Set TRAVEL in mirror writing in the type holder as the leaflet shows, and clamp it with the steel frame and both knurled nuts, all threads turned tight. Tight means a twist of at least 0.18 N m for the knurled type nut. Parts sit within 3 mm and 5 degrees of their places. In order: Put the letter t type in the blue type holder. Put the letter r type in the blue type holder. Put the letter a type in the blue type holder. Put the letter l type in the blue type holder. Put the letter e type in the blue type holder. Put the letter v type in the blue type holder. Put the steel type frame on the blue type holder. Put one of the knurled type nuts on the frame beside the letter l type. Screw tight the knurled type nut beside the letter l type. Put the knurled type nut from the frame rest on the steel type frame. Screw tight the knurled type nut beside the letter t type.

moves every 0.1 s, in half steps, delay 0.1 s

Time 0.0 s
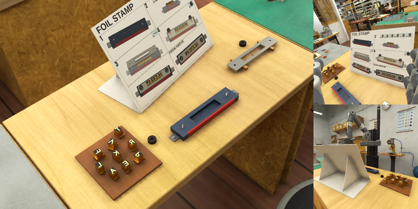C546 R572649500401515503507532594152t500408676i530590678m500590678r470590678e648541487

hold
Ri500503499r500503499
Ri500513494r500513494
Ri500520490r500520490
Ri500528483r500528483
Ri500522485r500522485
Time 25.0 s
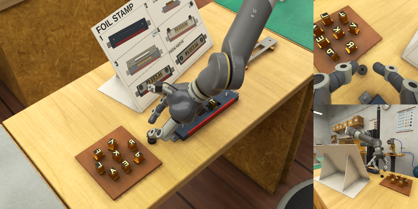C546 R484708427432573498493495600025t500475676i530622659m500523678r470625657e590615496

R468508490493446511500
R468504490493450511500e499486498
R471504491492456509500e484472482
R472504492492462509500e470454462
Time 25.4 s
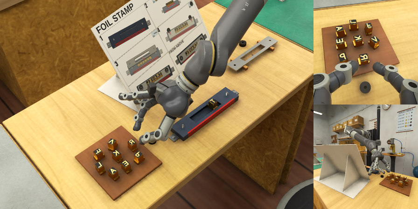C546 R477709423433567468454496589025t500475676i530622659m500523678r470625657e590611495

R476502497494468508500
R480498498494478505500
R487498500497486503500
hold
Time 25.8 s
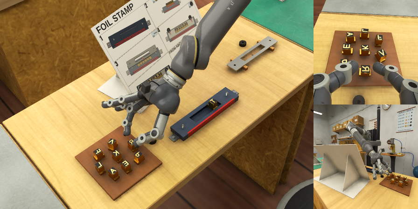C546 R472709421439562451436497577025t500475676i530622659m500523678r470625657e584603486

hold
hold
hold
R500504500
R500510500498500501500
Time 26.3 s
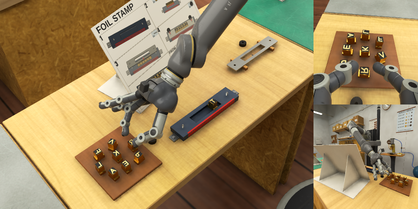C546 R472709421439562451435497576025t500475676i530622659m500523678r470625657e583603486

R501516502
R500520503
R498520501
R500518500
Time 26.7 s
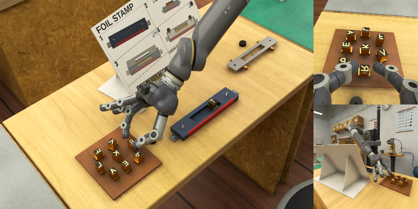C546 R472713421439561450435497576025t500475676i530622659m500523678r470625657e583607487

R500510500
R501506502
hold
hold
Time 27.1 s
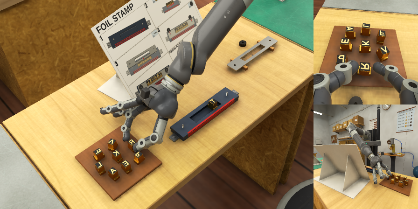C546 R472715421439561450435497576025t500475676i530622659m500523678r470625657e583609488

hold
Rt500506500i500503497m500496500
hold
Rm500496500
Rt500502500i500503497m500499500
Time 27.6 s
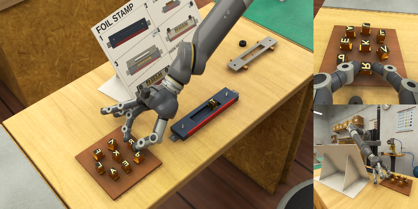C546 R472715421439561450435497576018t500479676i530621660m500520678r470625657e583609488

Rt500505498i500502498m500493498r500497502
Rt500509496i500498502m500486495r500493506
Rt500511495i500494505m500483493r500493506
Ri500492506r500492506
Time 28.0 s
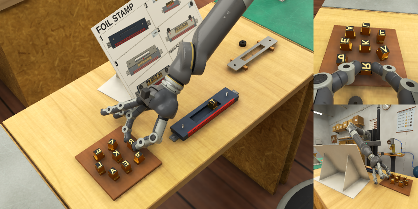C546 R472715421439561450435497576015t500481675i530618663m500519678r470619662e583609488

R502494499t500511496i500492506m500483493r500492506
R502486499i500494504r500492506
R505478503i500494504m500483494r500492505
R516470510i500495503r500492505
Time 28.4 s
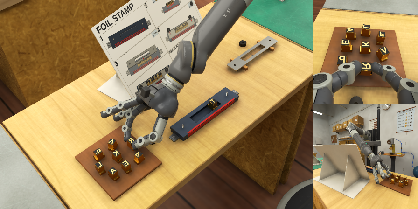C546 R472713421439561450435497576015t500481675i530609669m500519677r470610669e584607488

R535468523i500494503r500492505
R558474534i500495503r500492505
R580484547i500495503
R598494559i500494503r500497502
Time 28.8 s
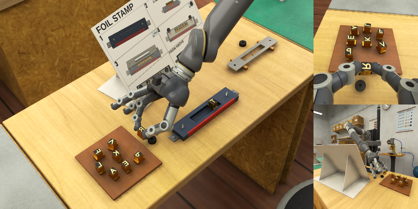C546 R485707429438562451436497576015t500481675i530603673m500519678r470600674e595603499

R607500561i500497502r500499500
R609502562
R607506561i500498501m500483493
R606508559499496498500i500500499r500498501
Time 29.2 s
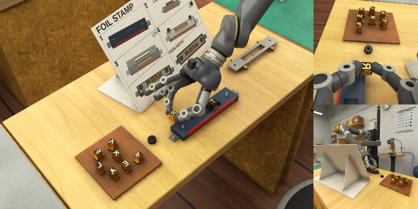C546 R508707442438561451436496577014t500481675i530600675m500519678r470599675e618603514

R595510553
R577512544i500499500r500497501
R556514531i500496502
R531514518
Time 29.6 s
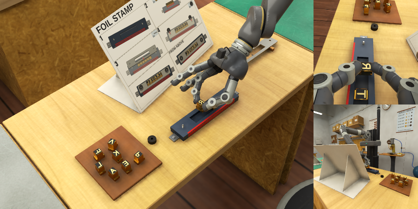C546 R526710452439561450435497576014t500481675i530598675m500519678r470596676e634601520

R512510508i500496501r500499500e503498500
R504504502e496496498
Re496496498
R500500500
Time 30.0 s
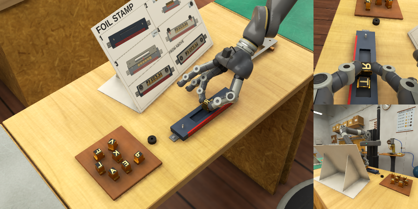C546 R527711453439562450434497575014t500481675i530594676m500519678r470595676e634601520

hold
hold
R502500499500502500500
R503500497498504501500
R503502497
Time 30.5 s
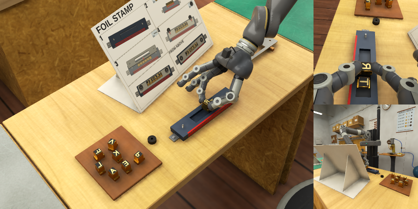C546 R527711453439561450435497576014t500481675i530594676m500519678r470595676e636603521

R503506500500502500500
R504508505
R508508506
R513508510
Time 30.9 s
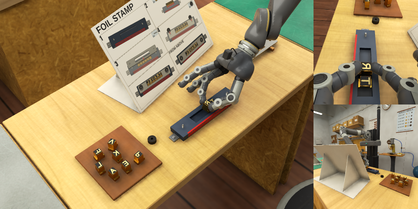C546 R528713453438561451436497577014t500481675i530594676m500519678r470595676e637605521

R515506511
R513504512
R512504511
R508504506
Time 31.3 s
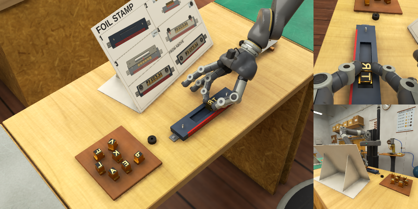C546 R531714456438561451436497577014t500481675i530594676m500519678r470595676e640605522

R504504502
R501502502
hold
hold
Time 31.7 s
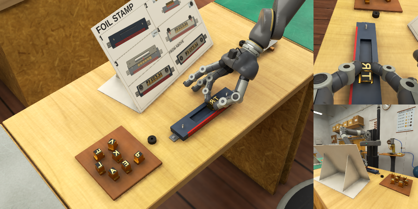C546 R532715456438561451436497577014t500481675i530594676m500518678r470595676e640605522

Rt500508498m500487495
R500498500t500503499m500495498
R500496500t500499500m500501500
R500494500t500498500m500502500
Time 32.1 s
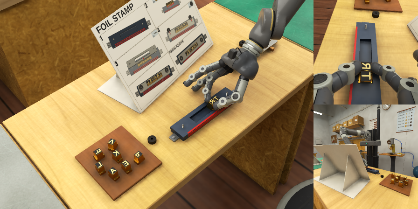C546 R532714456438561451436497577016t500480676i530594676m500519678r470595676e640605522

R500490500t500497500m500503500
R497484497
R485478486502500499500t500497500i500504498r500504498
R469474474503500497500i500514493r500515492
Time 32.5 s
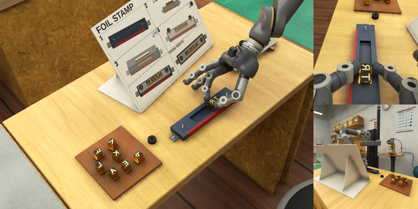C546 R531712456438561451436497577022t500477676i530594676m500522678r470595676e639602521

R445478455506502495500t500498500i500522488m500501500r500517491
R427482439508502493500t500498500i500520488r500516490
R416488430509502492500i500514490r500514490
R411492424508502491500i500510492r500512491
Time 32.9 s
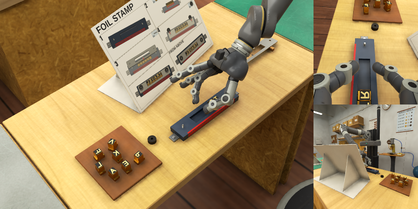C546 R518707445440566454437497577025t500475676i530616664m500523678r470613666e620597514

R412494425509502492500
R417494431509502492500i500504496r500505496e394468417
R428494441508502493500i500502498e409464412
R440496449506502495500r500502498e422460409
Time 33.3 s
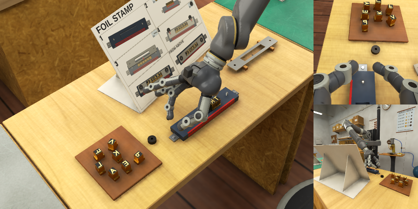C546 R499706429445572458437497578026t500474676i530623658m500523678r470623658e596589496

R446496452506502495500e431458401
R447496456506502495500e434452386
R447496456506500495500e442456376
R440492454507502496500
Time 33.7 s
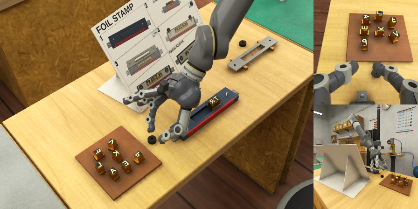C546 R488706420448576462438497578026t500474676i530624657m500523678r470625657e582580473

R439492450506502495500e452472364
R443496452506502495500e460490374
R441496453506502495500e467506381
R439498450508502493500e472518387
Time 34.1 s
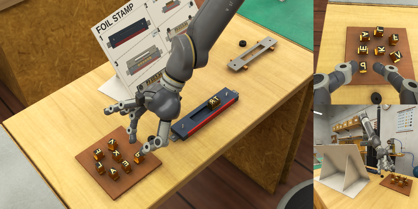C546 R474705409451579465438497579026t500474676i530624657m500523678r470625657e573578444

R440502449508502493500
R447508453507502496500
R464508470
R481508484503500500500
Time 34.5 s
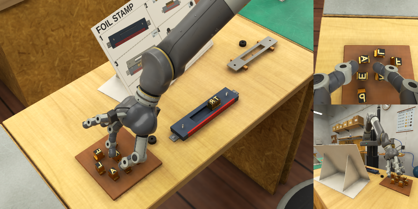C546 R462706398454583469439496579026t500474676i530624657m500523678r470625657e568585425

R495506497
hold
hold
hold
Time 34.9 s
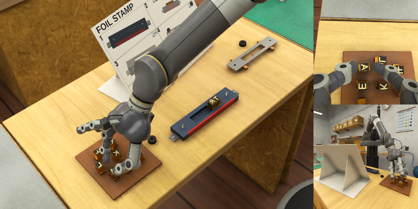C546 R460707397454583469439495579026t500474676i530624657m500523678r470625657e568586424

hold
hold
R500504500
R498510501502500499500
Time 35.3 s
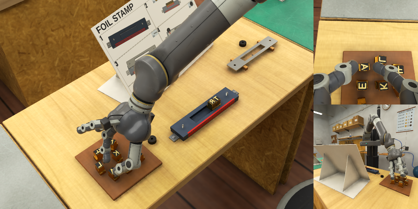C546 R460708397454583469439495579026t500474676i530624657m500523678r470625657e568586424

R498518501
R500524500
R500524500
R500518500
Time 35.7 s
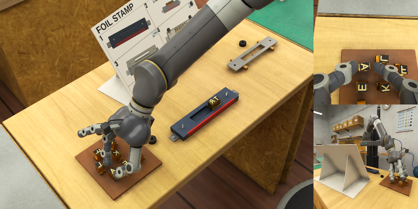C546 R460712397455584470439495579026t500474676i530624657m500523678r470625657e566590424

R501512502
R501506502
R500502500499502498500
hold
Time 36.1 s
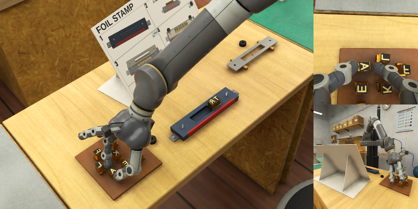C546 R460714398455584470439496579026t500474676i530624657m500523678r470625657e566591424

R500500500500500500500
hold
Rt500504500m500496500
Rt500505500
Rt500505500m500496500
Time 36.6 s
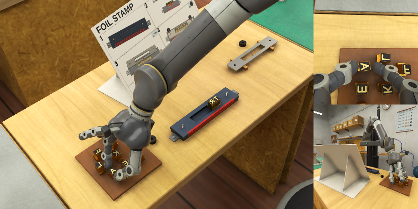C546 R460714398455584470439496579023t500476676i530624657m500522678r470625657e566592424

R500498500t500501500m500499500
Rt500504498i500498502m500493498r500497503
Rt500508497i500495504m500487495r500493506
Rt500511495i500493506m500483493r500493506
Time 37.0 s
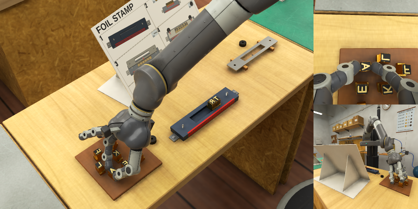C546 R460714397455584470439496579016t500479676i530623658m500518677r470622659e566591424

R500490500t500510496i500492506m500485494r500492506
R501480502t500511496i500492506m500485494r500492506
R505468503i500492506r500492506
R512460508498500501500i500492505r500492505
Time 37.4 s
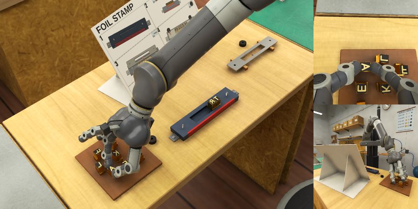C546 R461711398455584470439496579015t500479675i530613666m500518677r470613667e567588424

R525460523495500507500i500492505r500492505
R542468537491500511500i500492505r500492505
R549482542491500511500i500492504r500492505
R547494539492500507500i500492504r500492504
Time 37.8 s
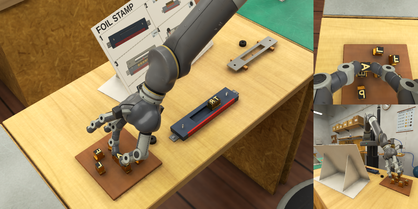C546 R468704405449579466440495580015t500480675i530604672m500518677r470603673e572579443

R543502532492500507500i500493504
R543504532492500507500
R549502542492500507500i500495503r500496501
R556502547494500505500
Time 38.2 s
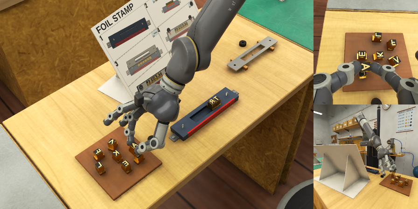C546 R478704412445575463441496580015t500480675i530597675m500518677r470596675e579582469

R557504548494502505500
R567504553494502505500
R583506569
R593506578499500498500
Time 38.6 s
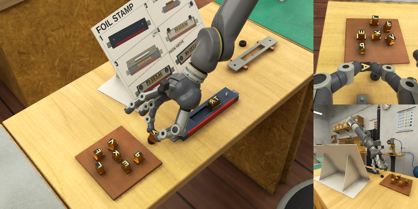C546 R494705425442572462442495581015t500480675i530594677m500518677r470594676e594589494

R596506578502502493500
R593508575507502489500
R592510574511500485500
R585510569511500482500
